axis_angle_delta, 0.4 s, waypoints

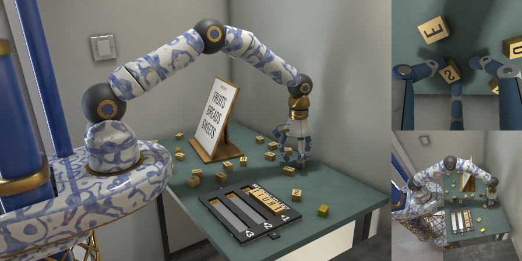R 631 -110 28, 0 0 -100, 49 87 -1, 44, tips 0 -30 147, 27 15 146, -26 15 147. Base. Camera -68 -804 523, 40 84 -36, 89 -46 -8

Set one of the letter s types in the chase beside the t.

position: 0.0 0.0 -0.3; rotation: -0.19 -0.98 -0.05 0.1; gripper: 3.7; thumb: 0.0 0.5 0.0; index: -0.5 -0.3 0.0; middle: 0.3 -0.2 0.0
